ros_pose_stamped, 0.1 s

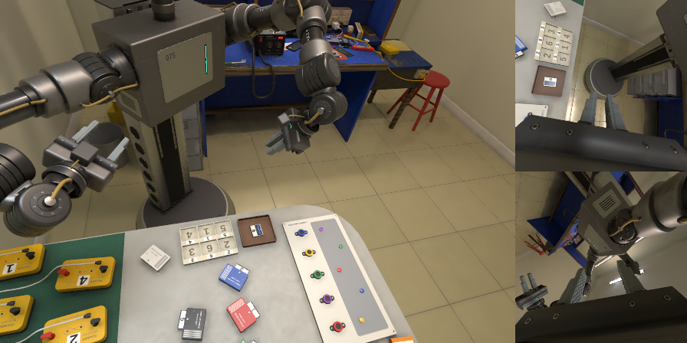R 283 -366 382, -47 88 -8, -79 -38 48, 56. L 494 -36 257, -53 -21 -82, -69 66 28, 16. Camera 785 -562 801, -35 58 -74, 79 60 9
right_pose: {position: {x: 0.2828, y: -0.3663, z: 0.3818}, orientation: {x: -0.518, y: 0.520, z: 0.652, w: 0.194}}
right_gripper: {position: 0.0563}
left_pose: {position: {x: 0.4942, y: -0.0361, z: 0.2566}, orientation: {x: 0.409, y: -0.861, z: -0.019, w: 0.301}}
left_gripper: {position: 0.0160}

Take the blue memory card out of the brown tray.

right_pose: {position: {x: 0.2855, y: -0.3492, z: 0.3854}, orientation: {x: -0.507, y: 0.480, z: 0.673, w: 0.244}}
left_pose: {position: {x: 0.4978, y: -0.0340, z: 0.2530}, orientation: {x: 0.442, y: -0.835, z: -0.018, w: 0.326}}
